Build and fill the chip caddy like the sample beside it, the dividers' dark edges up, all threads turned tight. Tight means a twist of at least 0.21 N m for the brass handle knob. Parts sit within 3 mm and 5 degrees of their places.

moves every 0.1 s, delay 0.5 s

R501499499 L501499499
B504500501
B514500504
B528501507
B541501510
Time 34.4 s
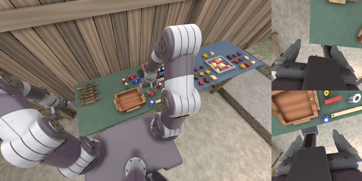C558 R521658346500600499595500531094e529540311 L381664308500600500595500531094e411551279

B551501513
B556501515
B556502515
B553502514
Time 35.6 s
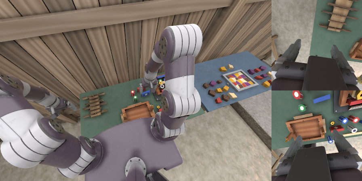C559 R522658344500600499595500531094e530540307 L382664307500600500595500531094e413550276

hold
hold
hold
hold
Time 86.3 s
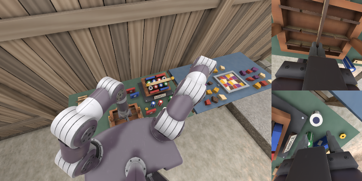C558 R598705361500600500588500452057e578586334 L480709309501600501595499531005e474582299

L499502499
L500503499
L500504499
L500504500
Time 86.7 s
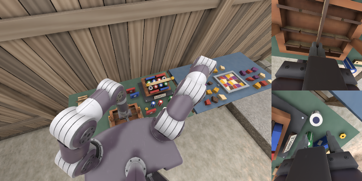C558 R598705361500600500588500452057e578586334 L480710309501600501595499531005e474584299

L500505500500500500500
L500505500
L500503500
L500502499
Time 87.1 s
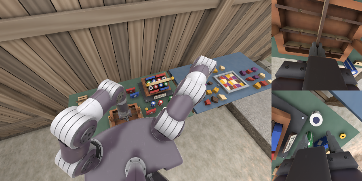C558 R598705361500600500588500452057e578586334 L480712309501600501595499531005e474586299

hold
L499500498
L499500498
L499501498
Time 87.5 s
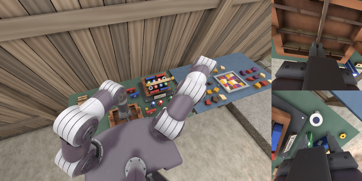C558 R598705361500600500588500452057e578586334 L480714309500600501595499531005e474588300

L499503498
L499505498
L499505499
L499505499
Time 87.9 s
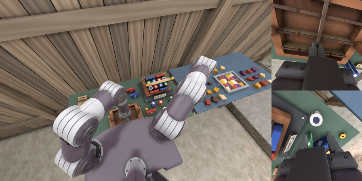C558 R598705361500600500588500452057e578586334 L480715309501600501595499531005e474588299

L499505499
L500505499500500500510
hold
hold
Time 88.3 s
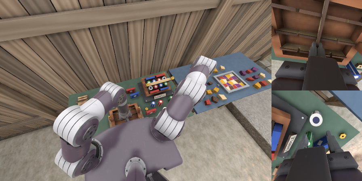C558 R598705361500600500588500452057e578586334 L480716309501600501595499531005e474590299

hold
hold
hold
L499491499
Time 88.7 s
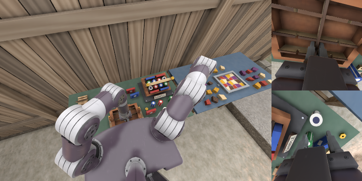C558 R598705361500600500588500452057e578586334 L480719309500600501595499531015e474592300

L499482499
L497470499500499500500
L492464501499497501505
L479468507499491500500
L465479513500485500511
L454485518500481500500
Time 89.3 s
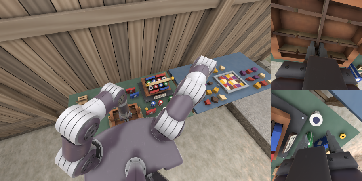C558 R598705361500600500588500452057e578585334 L480718309501600501595499531015e474591300

L450489520500479501500
L448495521500478501500
L450500519500479501500
L457502516500482500500
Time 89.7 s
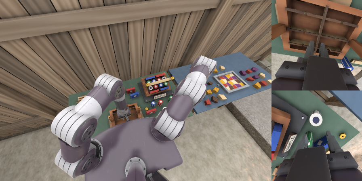C558 R598705361500600500588500452057e578586334 L476705311500600500593500536020e471578302

L465503512500485500500
L470503510501487501500
L470503510501487501500
L465504513500484501500
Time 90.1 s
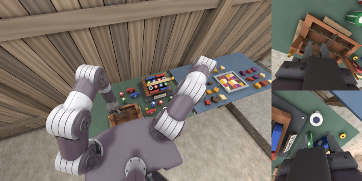C558 R598705361500600500588500452057e578586334 L457699320500600500579500561026e455573310

L458505516500482501500
L452505518500480501500
L450504520500479501500
L448503522500478501500
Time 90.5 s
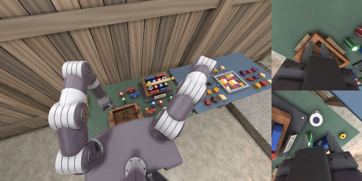C558 R598705361500600500588500452057e579586334 L442700326501600500564499577026e441574315

L448503522500478501500
L448503523501478501500
L448504523501478500500
L448504522500478500500
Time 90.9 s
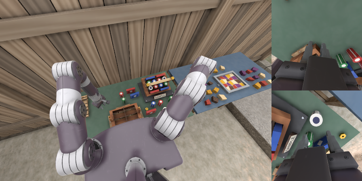C558 R598705361500600500588500452057e579586334 L426702333501600500543500590026e428577316

L448504522500478501500
L451508521501479501500
L455513520501481501500
L468516514501487501500
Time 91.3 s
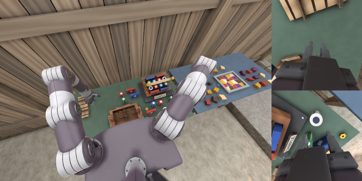C558 R598705361500600500588500452057e579586334 L404703343500600500513500599026e415583315

L482516507501493501500
L494510502
L499504500
hold
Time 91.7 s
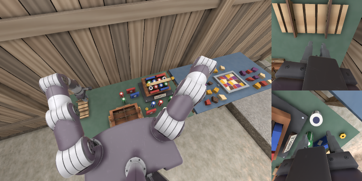C558 R599705361500600500588500452057e579586334 L384706352501600500481501598026e405595313

L500499499500500500500
hold
hold
L501504500
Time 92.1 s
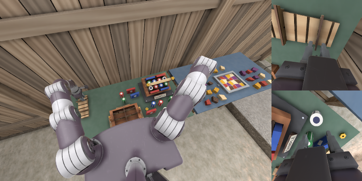C558 R599705361500600500588500452057e579586334 L375712356500600500469500595026e402608312

L501508500
L501515499
L500518499
L500514499501500501500
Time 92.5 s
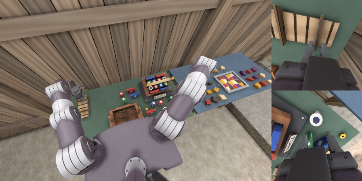C558 R599705361500600500588500452057e579586334 L374712356500600500469500595026e402608312

L499507499501500501500
L500502499
hold
hold
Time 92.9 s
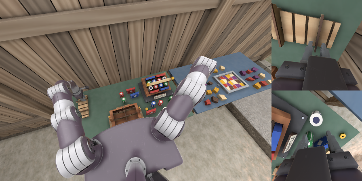C558 R599705361500600500588500452057e579586334 L375716356500600500469500595026e402612313

L499499499500500500474
L499500499
hold
hold
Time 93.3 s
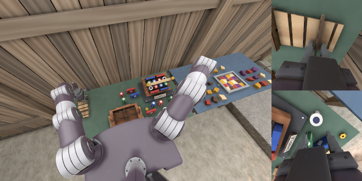C558 R599705361500600500588500452057e579586334 L375720356499600500469499595026e402616312

hold
hold
hold
hold
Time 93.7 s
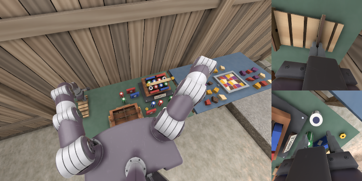C558 R599705361500600500588500452057e579586334 L375720357499600500469499595005e402616312

hold
hold
hold
hold
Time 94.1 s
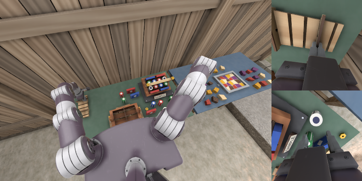C558 R599705361500600500588500452057e579586334 L375720357499600500469499595005e402616312

L500493498
L500483498
L501469499500501500500
L506462497499502499500
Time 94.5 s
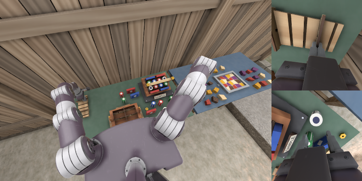C558 R599705361500600500588500452057e579586334 L375720357499600500469499595005e402616312

L519467493499508499500
L532477489500514499500
L543486485500519500500
L549488483499521500500
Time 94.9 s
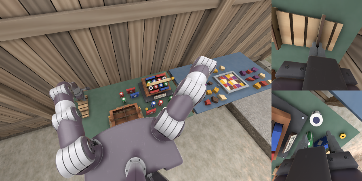C558 R599705361500600500588500452057e579586334 L375717356499600501469499595005e402612313

L551490481499523499500
L551490479500523499500
L551490478500523499500
L550490477499523499500
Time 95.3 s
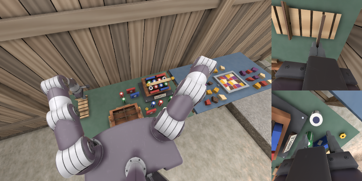C558 R599705361500600500588500452057e579586334 L382705354500600500480499598005e405596313

L549491475499524499500
L548491473500524499500
L547490472500524499500
L547490470499524499500
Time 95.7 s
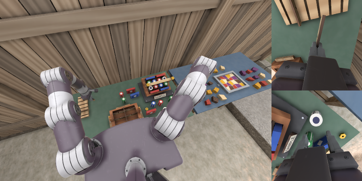C558 R599705361500600500588500452057e579586334 L403701347499600501511500599005e416583315

L546491468499524500500
L543491467500523500500
L543492465500523499500
L542495464499523499500
